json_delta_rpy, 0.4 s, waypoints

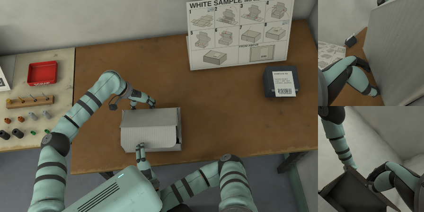R 359 28 164, 96 12 -24, 24 3 97, 0, tips 12 36 103, 17 46 103, 4 49 105. L 549 33 74, -15 2 -99, -7 100 4, 53, tips 9 -7 104, 16 -72 105, 4 -72 105. Base. Camera 23 -119 1189, 43 7 -90, -3 -100 -9

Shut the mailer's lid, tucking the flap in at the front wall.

{"right": {"position": {"x": 5.0, "y": -0.4, "z": -4.5}, "rotation": {"roll": 0.0, "pitch": 1.0, "yaw": -0.1}, "thumb": {"thumb_x": 3.9, "thumb_y": 23.0, "thumb_z": -11.9}, "index": {"index_x": -0.5, "index_y": -10.8, "index_z": -4.8}, "middle": {"middle_x": 0.9, "middle_y": -9.8, "middle_z": -3.7}}, "left": {"position": {"x": -2.3, "y": -0.6, "z": -0.7}, "rotation": {"roll": 0.0, "pitch": 0.1, "yaw": -0.2}, "grip": 0.66, "thumb": {"thumb_x": 8.0, "thumb_y": 1.0, "thumb_z": 1.0}, "index": {"index_x": 4.6, "index_y": 1.4, "index_z": 0.9}, "middle": {"middle_x": -0.1, "middle_y": 0.5, "middle_z": -0.1}}, "base": {"forward": 0.0, "left": -0.2, "turn_left": 0.0}}
